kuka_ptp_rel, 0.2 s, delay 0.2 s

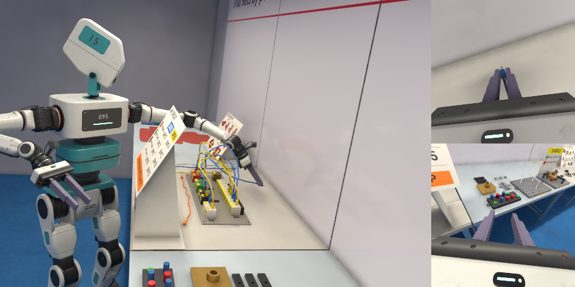R joints 108 86 -115 117 -123 26 36, 576 -357 206, 85 23 -47, 26 -96 0, 44. L joints 79 66 -91 64 -120 51 53, 611 648 73, 48 41 -78, 65 -76 0, 15. Torso joints 384. Base. Camera 1612 -978 752, -61 75 -25, 75 65 11

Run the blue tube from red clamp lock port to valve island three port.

R: PTP_REL {A1 0.02, A2 0.04, A3 0.02, A4 0.07, A5 -0.05, A6 0.05, A7 0.03}
L: PTP_REL {A1 1.83, A2 -2.84, A3 0.99, A4 -2.76, A5 3.02, A6 8.29, A7 2.67}
L: GRIP(0.4)
